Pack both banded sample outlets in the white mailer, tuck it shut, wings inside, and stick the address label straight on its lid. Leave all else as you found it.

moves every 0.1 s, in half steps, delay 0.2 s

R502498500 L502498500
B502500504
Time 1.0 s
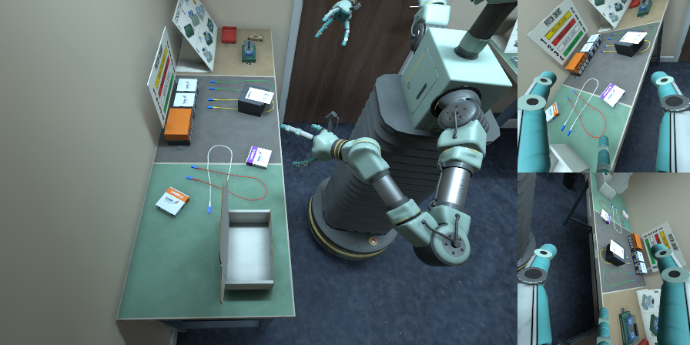C556 R585663546448550431415472544142t500418647i571541647m429541647e669588574 L542669397439549562571499570142t500582647i571459647m429459647e618655305

B506501513
B513502526
R497498497 B519502538
B525503550
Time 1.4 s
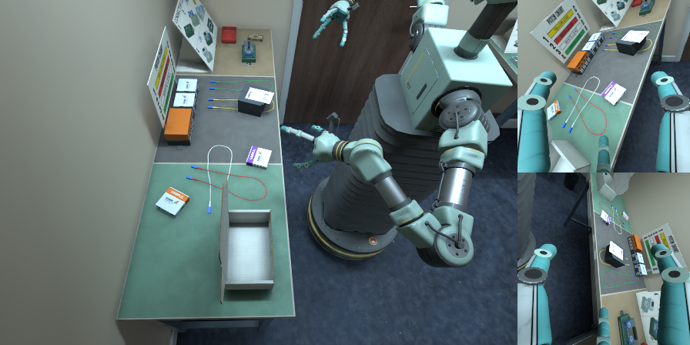C556 R580663543450550429413472541142t500418647i571541647m429541647e661589574 L542669392437549560568499573142t500582647i571459647m429459647e621655303

B530504560
B533505567
B536506572
B537506576
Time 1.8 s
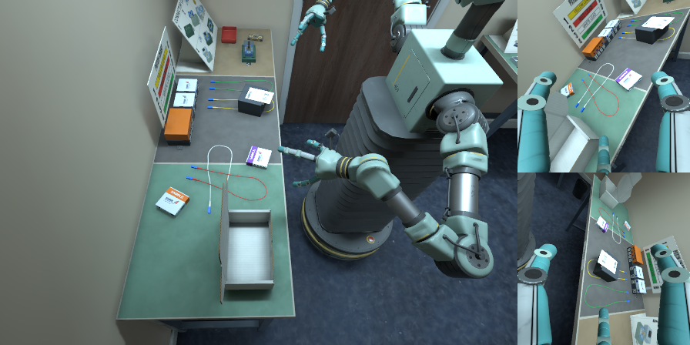C556 R550664526464550421407472525142t500418647i571541647m429541647e625589570 L538669370428550548555499584142t500582647i571459647m429459647e632656296

B538506577
B537506575
B535506571
B532505565
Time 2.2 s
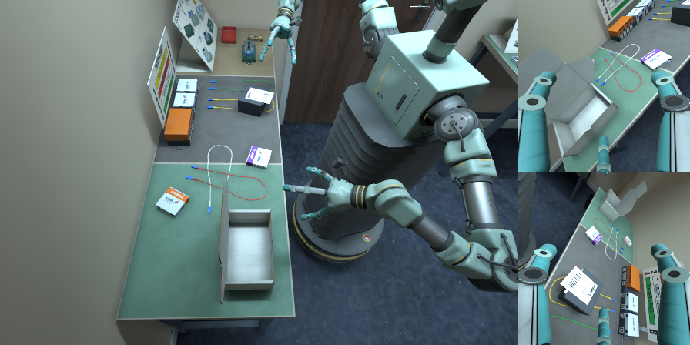C556 R517663495482550415404472504142t500418647i571541647m429541647e581588555 L541669341419550531535499594142t500582647i571459647m429459647e650655290

B528504557
L506496501 B523503547
B517502535
B510501522
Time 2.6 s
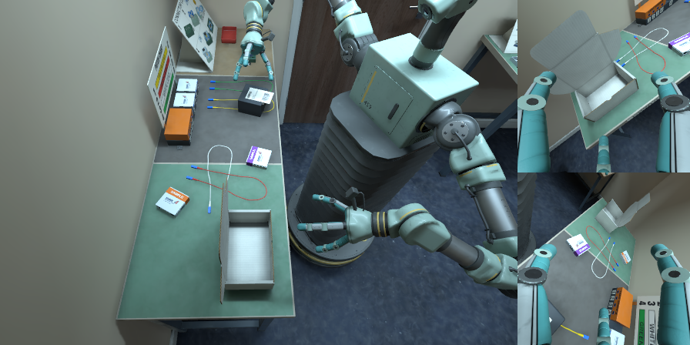C556 R498663467497550413405472487142t500418647i571541647m429541647e551588537 L548669319415550516518498598142t500582647i571459647m429459647e664655288

B504501509
hold
hold
hold
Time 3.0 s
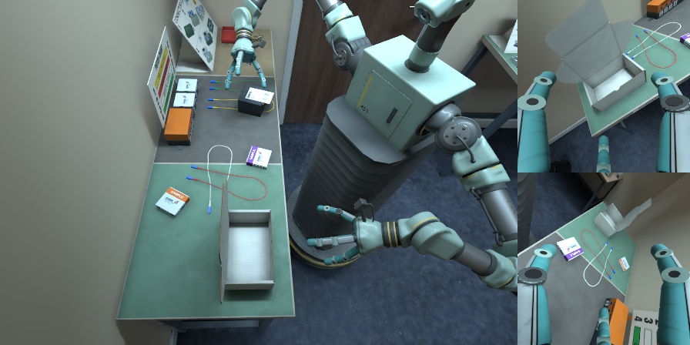C556 R495663460501550413405472483142t500418647i571541647m429541647e544588533 L550669315414549513514499599142t500582647i571459647m429459647e667655288

hold
hold
hold
hold
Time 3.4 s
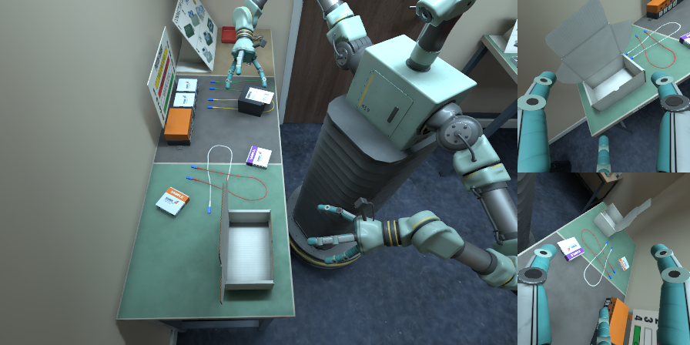C556 R494663460501550413405472483142t500418647i571541647m429541647e544588533 L550669315414550513514499599142t500582647i571459647m429459647e667655288

hold
Le498494498
Le499482496
Le501468494
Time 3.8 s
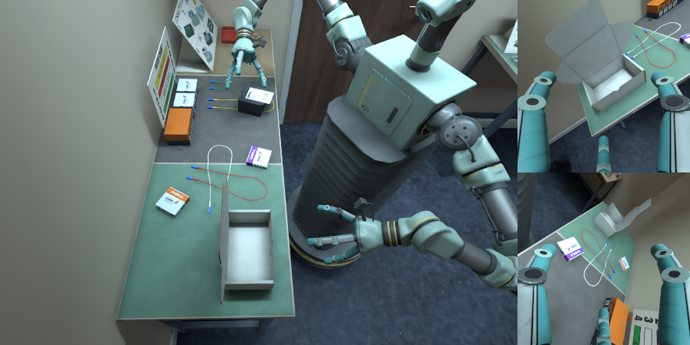C556 R495663460500550413405472483142t500418647i571541647m429541647e544588533 L550669315414549513514499599142t500582647i571459647m429459647e667655288

Le503464493
Le501468496
Le501470496
Le499470496
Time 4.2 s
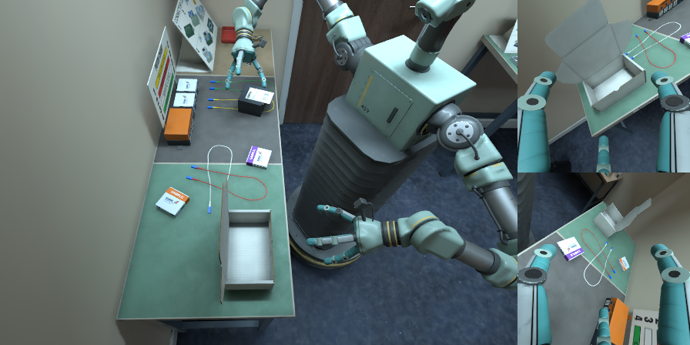C556 R494663460500550413405472483142t500418647i571541647m429541647e544588533 L550669315414550513514499599142t500582647i571459647m429459647e668650287

Le499472496
R500498498498500500500t500505500i496498500m504498500 L501498504502502502500t500495500i495503500m505503500
R493500489493504506500t500512500i490494500m510494500 L496496519507506505500t500488500i489506500m511506500e493488497
R482504475485508514500i490494500m510494500 L490494545516512507500t500488500i490506500m510506500
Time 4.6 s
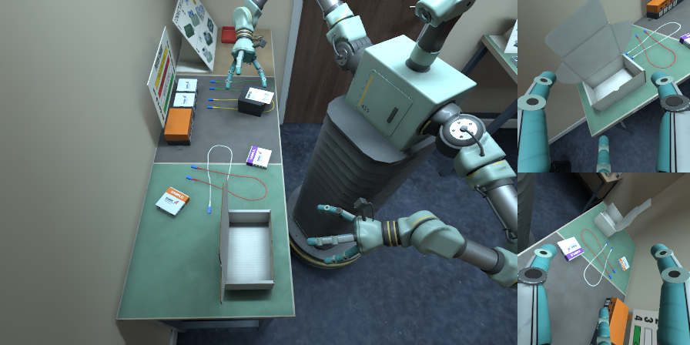C556 R494663460500550413405472484142t500419647i570540647m430540647e544589533 L550669315414549513514499599142t500581647i570460647m430460647e668645287

R461510455471516527500t500503501i495497502m505497502 L478484583530524514500t500497501i495503502m505503502
R439516438463522537500t500513502i481489503m519489503 L470476613544532521500t500486502i481511503m519511503
R413520421459532544500t500500499i499499499m501499499 L466464631555536527500t500501500i499501500m501501500
R392522413463540543500i501501498m499501498 L466454633564534529500t500501499i501499498m499499498
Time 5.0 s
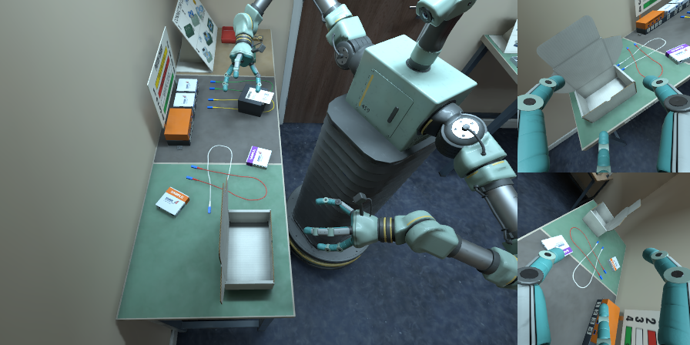C556 R488665453488537408409459495122t500430648i559534649m441534649e543602539 L547667327413540530526485595121t500570648i559466649m441466649e664647286

R377528407469546536500t500498499i502501498m498501498 L468442624568532528500t500501499i500500499m500500499
R370534406477546528500t500499500i504503499m496503499 L470436611570526527500t500485501i482511500m518511500
R372542404489544515500 L472432592571520525500t500500499i503498499m497498499e423592521
R376548403497540507500 L470432578575514522500e426616535
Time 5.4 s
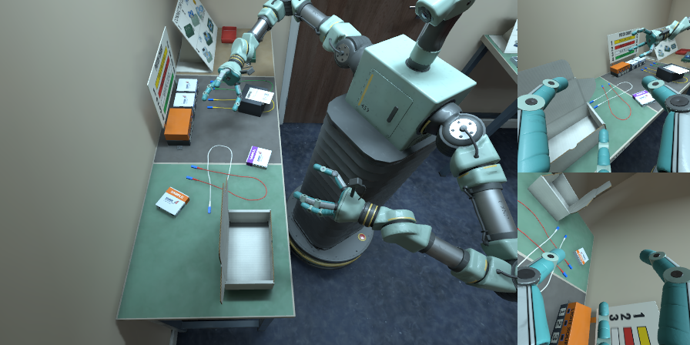C556 R467669439461513409423442525117t500432647i556533647m444533647e536639542 L541658349418510556547458577107t500565648i552470648m448470648e653657286

R386556392503534497500 L469434562578508517500i513492498m487492498
R398566383510526490500 L464438549579504513500
R416574373516518482500e412548364 L457450538579498507500
R433578365522510479500 L449466530580492499500
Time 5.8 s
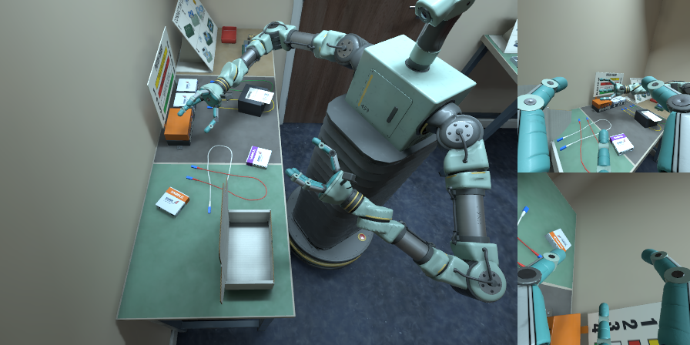C556 R446679421444513418429441539122t500431647i559535647m441535647e523662525 L535646361422475558557435550121t500569647i559466647m441466647e641674292

R456582358525500474500 L440490524577488487500
R473580354526494472500 L433514523573484478500
R493568366524488472500 L432538527562484468500
R504556382521486477500 L438556532553484461500
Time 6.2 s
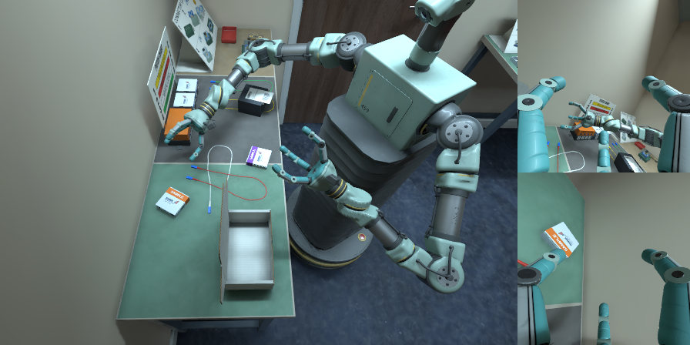C556 R437694398445531422422447534122t500431647i559535647m441535647e509663501 L525642365418457537552416518122t500569646i559466647m441466647e626684299

R512542407518488482500e458440386 L443576546545484453500
R513530431513490487500e471452406 L447598563537486445500
R513518456510492490500e483468434 L455616582529488438500
R509506477e491480461 L468624595518492434500
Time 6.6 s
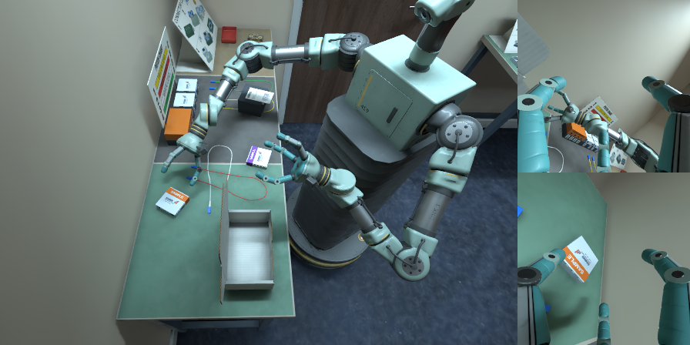C556 R438704380456546423414454522122t500431647i559535647m441535647e500653482 L513655371406472518528404495122t500569646i559466647m441466647e613691310

Re495492479 L484626604508498435500
L502622610498504435500
L520620615489508435500
R508496498 L536612617482514436500
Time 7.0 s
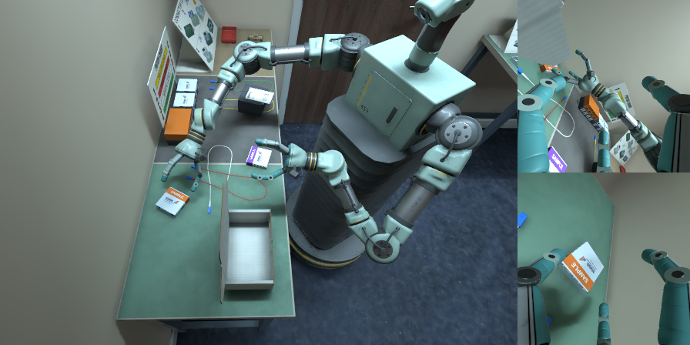C556 R438705377459549423412456519122t500431647i559535647m441535647e499650478 L509678388401508515491401488122t500569646i559466647m441466647e601697323

L550604614475518442500
L559592608472522447500
L557574590474520457500
L545550566478518468500
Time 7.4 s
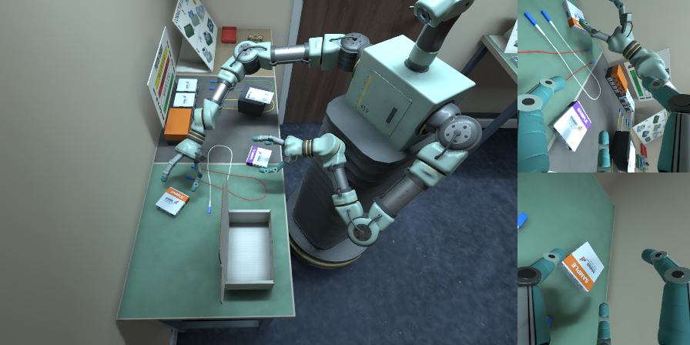C556 R438705377459549423412456519122t500431647i559535647m441535647e499650477 L516697408412543520457410503122t500569646i559466647m441466647e593700337

L531530538485512481500
L516512517
hold
hold
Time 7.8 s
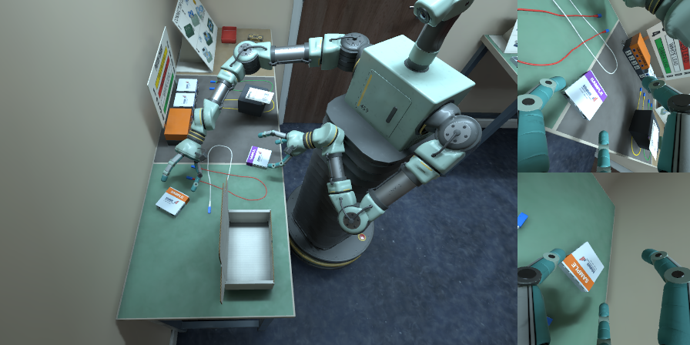C556 R438705377459549423412456519122t500431647i559535647m441535647e499650477 L522705417421557522445418515122t500569646i559466647m441466647e589701344

hold
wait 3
L504494499
hold
hold
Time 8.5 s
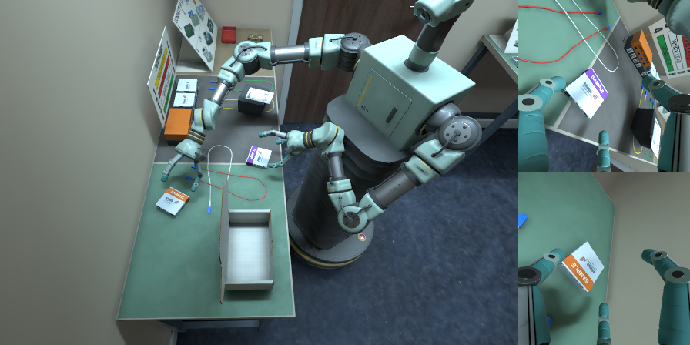C556 R438705377459549423412456519122t500431647i559535647m441535647e499650477 L522705417421557522445418516122t500569646i559466647m441466647e589701344

hold
R504502491 L496504501
R500512482 L487512505
R495528466 L469528509
R488538456 L458540512
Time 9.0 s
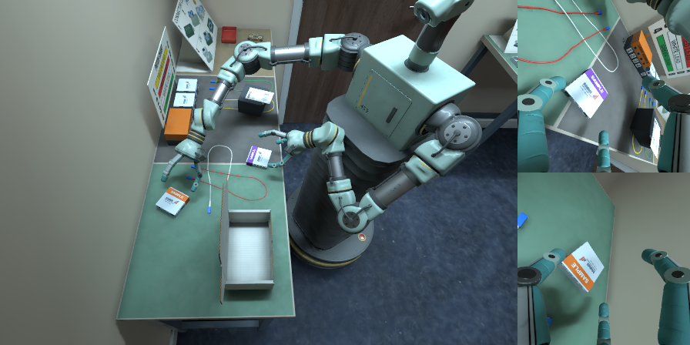C556 R438705376459549423412456519122t500431647i559535647m441535647e499651476 L522705417421557522445418516122t500569646i559466647m441466647e589701344

R485544450 L452548513
R483546453 L453548511
R488540464 L461540511500500500500
R494532473 L473532508
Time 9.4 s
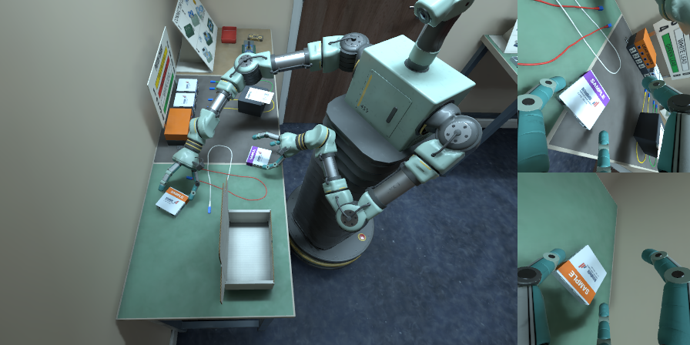C556 R435712369459549423412456519122t500431647i559535647m441535647e501662465 L514713419421557522445418516122t500569646i559466647m441466647e587700345

R498520484 L485520505
R502510491 L492512502
hold
R504500499
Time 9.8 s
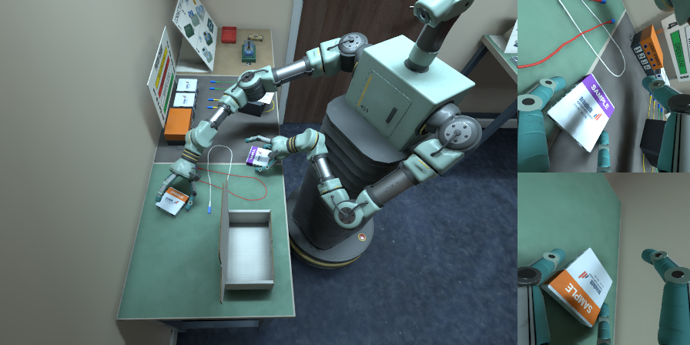C556 R433718364459549423412457519122t500431647i559535647m441535647e504669458 L509718420421558522445418516122t500569646i559466647m441466647e586699346

hold
Rt500500499
hold
Rm499499499 L502500500
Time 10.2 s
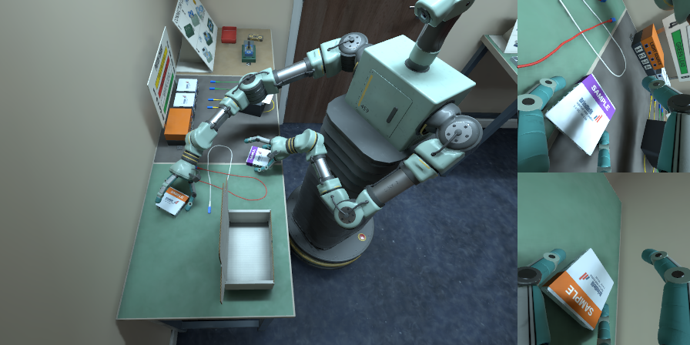C556 R432718364459549423412457519122t500431647i559535647m441535647e505669458 L509719420421557522445418516121t500569646i560466647m441466647e586699346

Lt500480501i484509501m516508501
Lt500472502i483509501m518509501
Lt500478503m515508501
Rm498499500 Lt500482502m508504500
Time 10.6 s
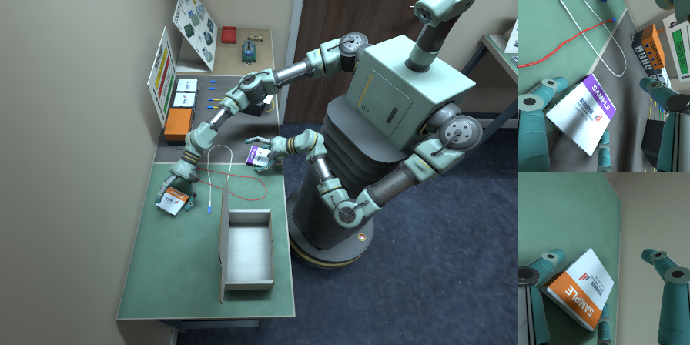C556 R432718364459549423412457519121t500431646i559535647m441535646e505669458 L509719420421558522445418516096t500553648i550472648m450472648e586699346

Lt500483501m507502500
Rt500499501 Lt500481500m507501500
Lt500481498
Lt500480497
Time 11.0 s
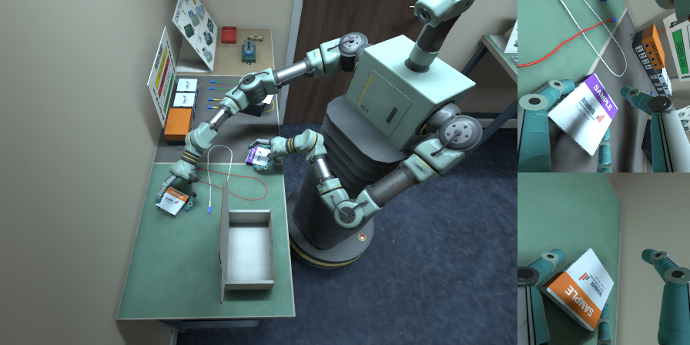C556 R432718364459549423412457519121t500431646i559535647m441535646e504669458 L509719420421557522445418516079t500531650i549473648m451474648e586699346

Rm498499500 Lt500480495
hold
hold
hold
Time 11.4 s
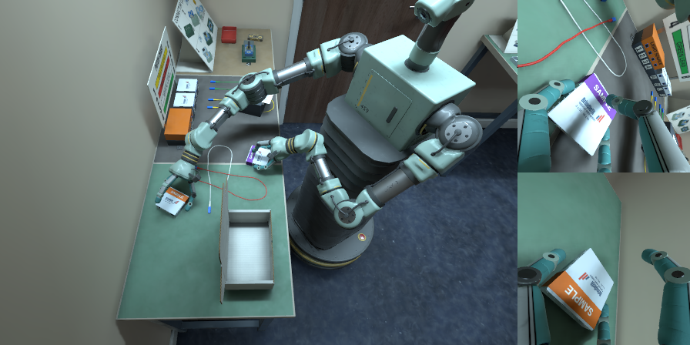C556 R432718364459549423412457519122t500431647i559535647m441534647e504669458 L509719420421557522445418516063t500507645i549473648m451473648e586699346

Rt500508500i492495500m509495500
Rt500515501i481489502m518490502
Ri483490502
Ri486492502
Rt500506500i487492502m505495500
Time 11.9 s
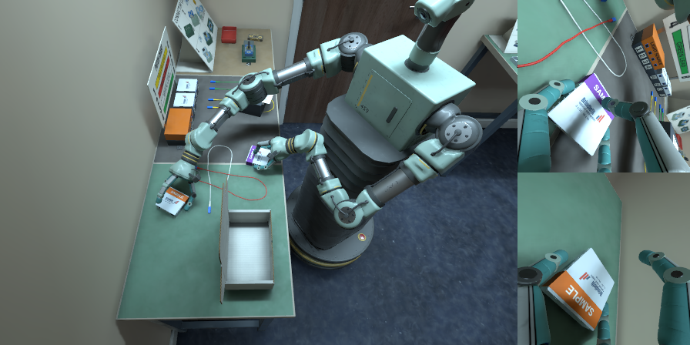C556 R432719364459549423412457519099t500441648i549528648m451529648e505669458 L509719420421558522445418516062t500505645i549473648m451473648e586699346

Ri488492501m503494500
Rt500506500i487492501
Ri486492499
Ri486492498
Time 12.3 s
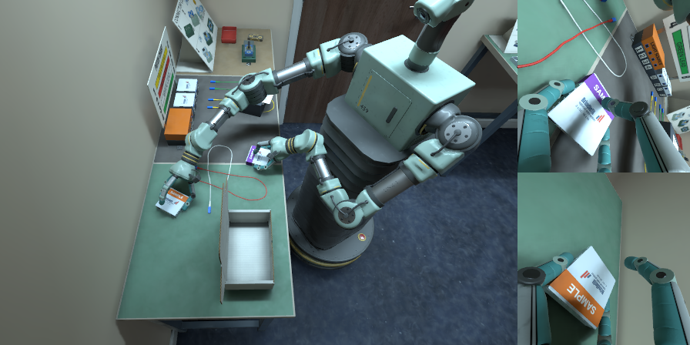C556 R432719364459549423412456519085t500443648i534519650m453529648e505669458 L509719420421557522445418516062t500505645i549473648m451473648e586699346

Ri486492497
hold
hold
hold
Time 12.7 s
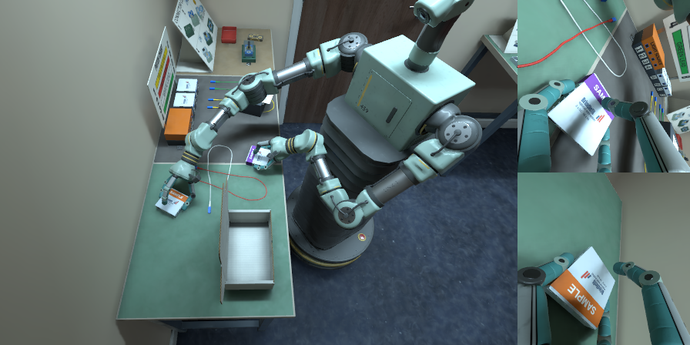C556 R432719364459549423412456519073t500443648i518510648m453529648e505669458 L509719420421558522445418516062t500505645i549473648m451473648e586699346

hold
hold
R506488501 L504490499
R509478502 L503480497
R512456508 L508460492500498500500
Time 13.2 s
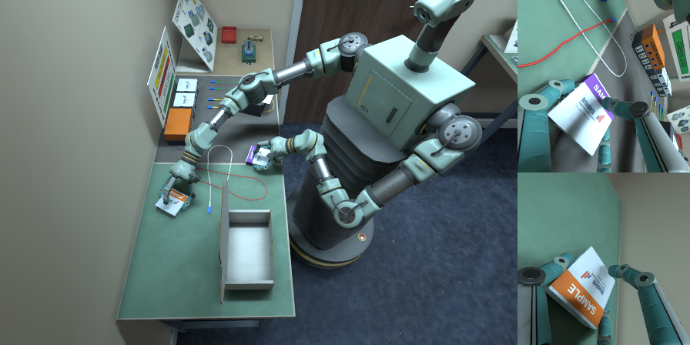C556 R432719364459549423412456519070t500443648i514508647m453529648e504669458 L509719420421558522445418516062t500505645i549473648m451473648e586699346

R520438514500498502500 L513444485500496500500
R539422526502490500500 L514428464500488500500
R562416539504482499500 L513422440502480498500
R583414549508472498500e489432599 L509420412502472498500
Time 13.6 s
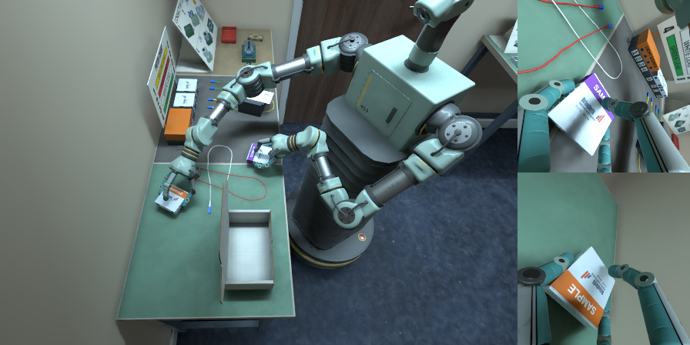C556 R434711366460548422412456518070t500443648i514508647m453529648e501661465 L510711418421558520444418514062t500505645i549473648m451473648e585698345

R598414554508466498500 L505422392500466498500
R609418556510460498500 L500424383500460498500e503494485
R613424557510458498500 L500428379500458498500e500496490
R618440560510456500500 L499440375500458498500e502498491
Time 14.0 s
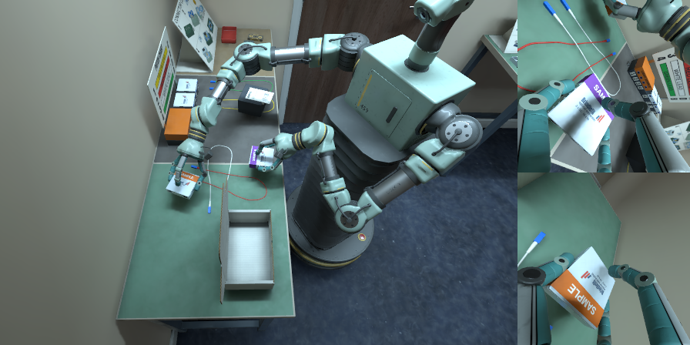C556 R449697375474552419410456501070t500443648i514508647m453529648e500650482 L511698401419559506442419503062t500505645i549473648m451473648e585696342

R620456561510454500500 L498452371500456498500
R623476563510452498500 L498470365499454496500
R622486561512452497500 L498484363499454496500
R609494556510458498500 L498492365499454496500
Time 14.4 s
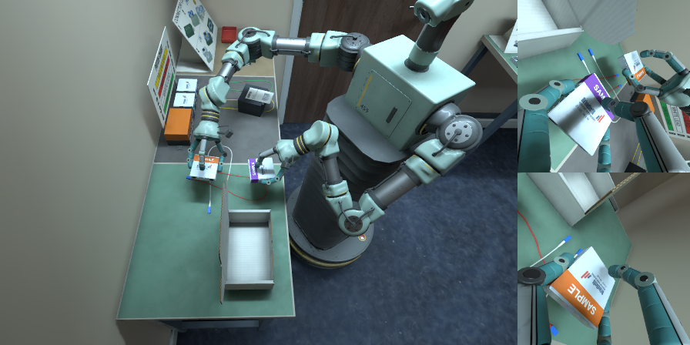C556 R469689385495557418413458476070t500443648i514508647m453529648e503646496 L510690379421560486441420488062t500505645i549473648m451473648e586696340

R588496544508466498500 L498496371500456498500
R558498528504476499500 L499498396500464498500
R534498513 L501498424500474498500
L503496456
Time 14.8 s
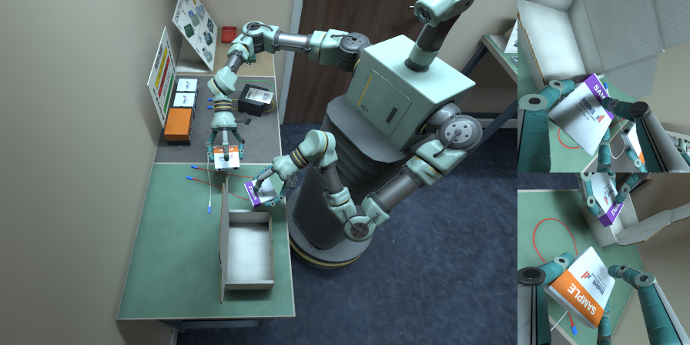C556 R485689393512561422419460456070t500443648i514508647m453529648e506646504 L509689357429561467444421474062t500505645i549473648m451473648e589696336

L502496481500492500500
hold
L504496499
hold
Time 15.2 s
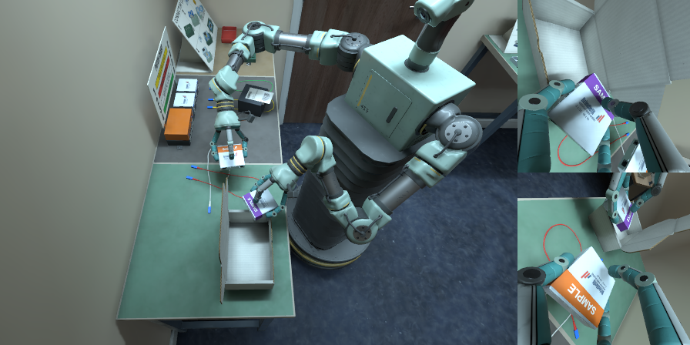C556 R486689394514561422421460454070t500443648i514508647m453529648e506646505 L509689351431562462446421470062t500505645i549473648m451473648e589696335

hold
R504496499
hold
R506494499
R506492499
hold
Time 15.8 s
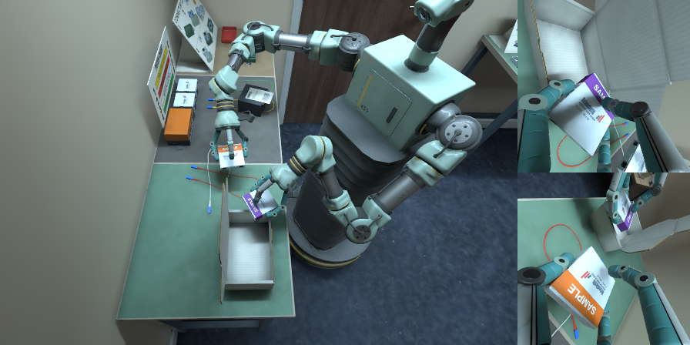C556 R486689394514561422421460454070t500443648i514508647m453529648e506646505 L509689351431562462446421470062t500505645i549473648m451473648e589696335

hold
hold
B500501500
B501506496
B502514490
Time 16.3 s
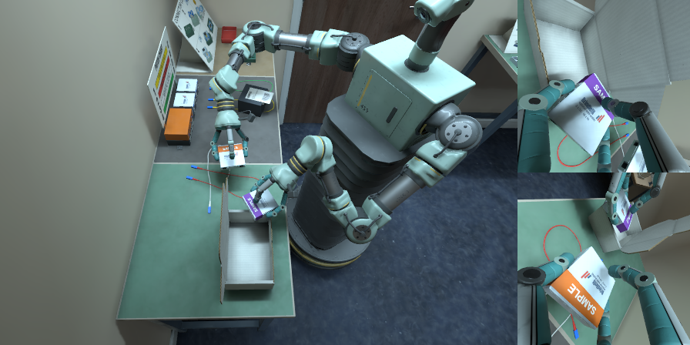C556 R486689394514561422421460454070t500443648i514508647m453529648e506646505 L509689351431562462446421470062t500505645i549473648m451473648e589696335

B503524483
R508496492 B504533477
B506542471
B507549466
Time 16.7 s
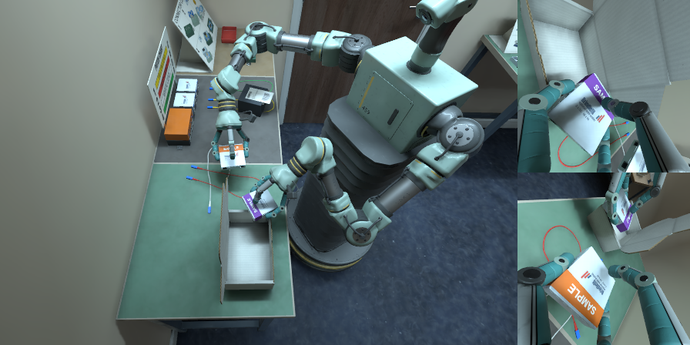C556 R488689393512561422419460457070t500443648i514508647m453529648e513646501 L509689349430562464445421472062t500505645i549473648m451473648e589696328

B508555462
B509561458
B510565455
B510567453
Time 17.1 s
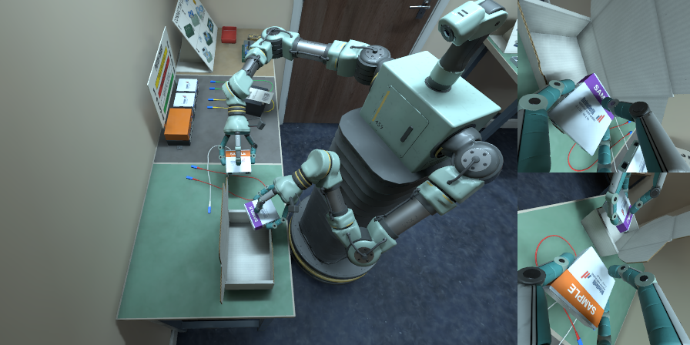C556 R494689386503561421415460466070t500443648i514508647m453529648e531646491 L510689340427562472442421478062t500505645i549473648m451473648e586696311

B511568452
B511569452
B510568453
B510564455
